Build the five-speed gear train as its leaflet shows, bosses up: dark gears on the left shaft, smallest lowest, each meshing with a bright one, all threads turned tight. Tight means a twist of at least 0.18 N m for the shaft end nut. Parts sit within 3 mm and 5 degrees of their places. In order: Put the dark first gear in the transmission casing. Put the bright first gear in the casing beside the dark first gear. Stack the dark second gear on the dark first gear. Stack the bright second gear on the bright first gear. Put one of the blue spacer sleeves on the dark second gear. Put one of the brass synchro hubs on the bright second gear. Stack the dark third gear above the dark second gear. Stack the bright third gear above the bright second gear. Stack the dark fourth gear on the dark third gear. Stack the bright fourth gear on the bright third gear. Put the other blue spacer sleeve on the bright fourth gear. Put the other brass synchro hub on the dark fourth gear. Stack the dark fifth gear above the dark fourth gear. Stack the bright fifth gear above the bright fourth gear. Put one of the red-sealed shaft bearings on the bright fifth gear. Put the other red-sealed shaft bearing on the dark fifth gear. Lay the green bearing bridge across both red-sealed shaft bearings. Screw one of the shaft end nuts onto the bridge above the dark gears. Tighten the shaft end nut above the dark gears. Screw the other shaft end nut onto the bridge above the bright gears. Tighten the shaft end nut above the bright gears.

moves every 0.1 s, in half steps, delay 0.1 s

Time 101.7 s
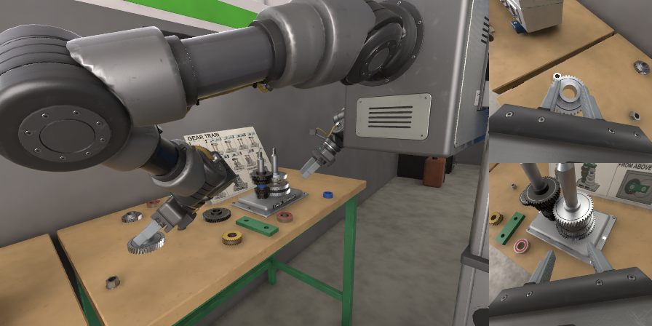C513 R557567475430571506509499600060e646495519 L441568378422562505507500600038e459500311

R602544512500468503500 L474498639
R576538504499480501500 L483494639e499570616
R548526499500490500500 L490488637
R523514500 L498482640
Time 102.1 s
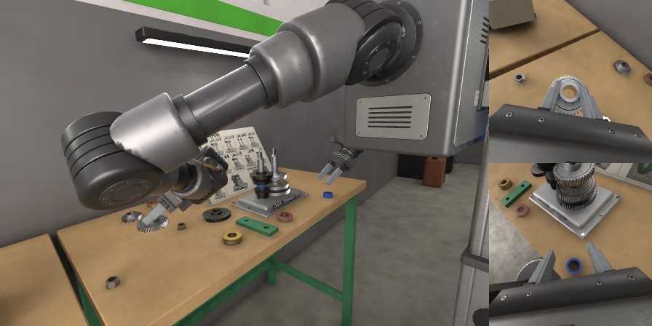C513 R577576478430571491487500599060e675499514 L436568404422562505507500600038e459517331

R508506500 L510474637
R503502500 L524464637501504501500
L536456629501508501500
L550450621501518501500e515500600
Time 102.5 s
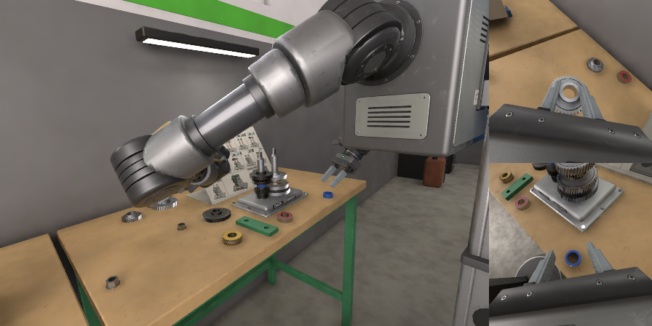C513 R580578478430571490485499599060e678500513 L437565431422562506507500600038e461526355

L560444611501528501500e514496583
L571442602501536501500e515498568
L581440595500540500500e518502559
L592440583500542500500
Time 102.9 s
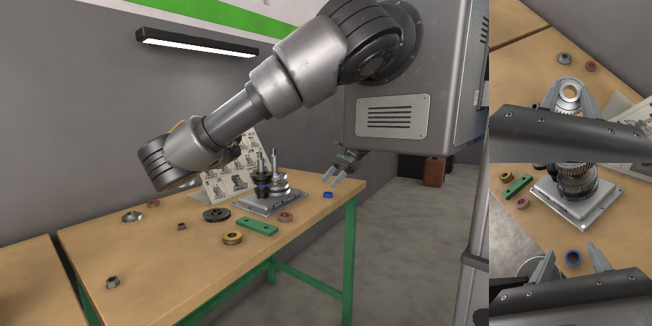C513 R580578477430571490485499599060e678500513 L448555453424562519524500597038e464526372

L600440575501544501500
L609442566501546501500
L613444559501548501500e528514543
L618448550500548500500e533518543
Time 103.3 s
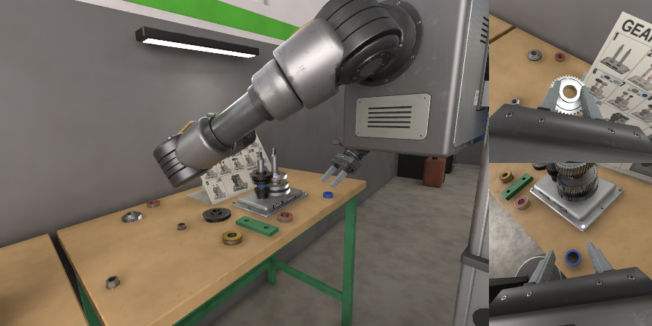C513 R580578477430571490485499599060e678500513 L467543468432562540551500586038e469527382

L622452543500548500500e539520543
L628458534500546500500e545524543
L631466529501544501500e547526543
L632474524503542500500e550524546
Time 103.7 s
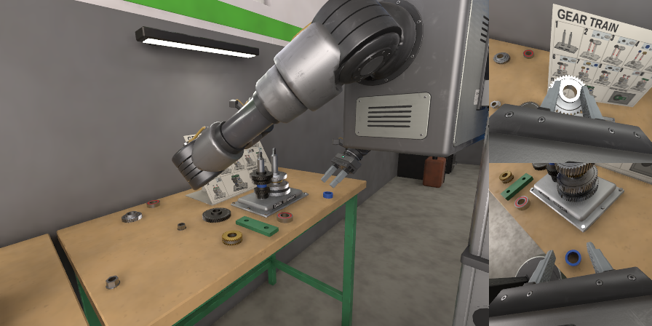C513 R580578477430571490485499599060e678500513 L491534477449562559576500565038e476531391

L633480523501540499500e553522546
L629490519500536500500e552516544
L618498513500530500500e546512539
L586506511500520500500
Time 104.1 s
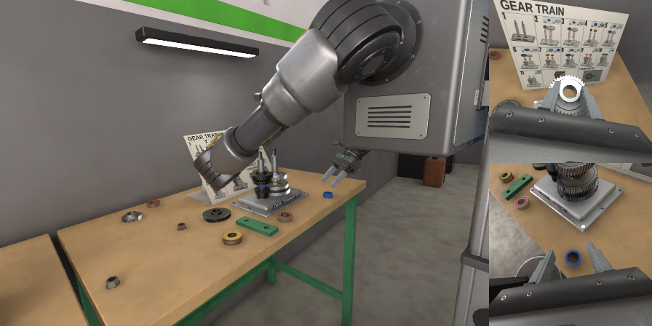C513 R580577477430571490485499599060e678500513 L516531482467562571591500542038e487536400

L558506509500512500500
L527504504500506500500
L510502501
hold
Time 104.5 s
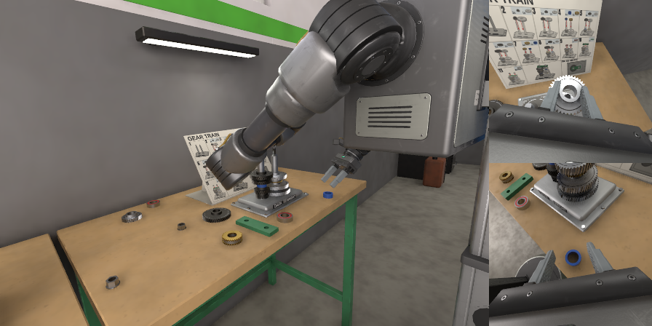C513 R580578477430571490485499599060e678500513 L530532484474562574594500533038e492537404

hold
R500502500 L499500499
R500512500 L499516499
R499526499500500500489 L499536499
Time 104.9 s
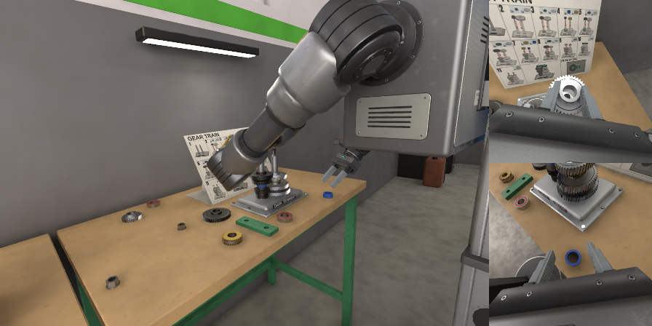C513 R580578478430571490485499599060e678500513 L530532484474562574595500533038e492537404

R497540497e487522499 L499554499
R497546497 L500564497
R499542499 L500572497
R501532499 L501576499
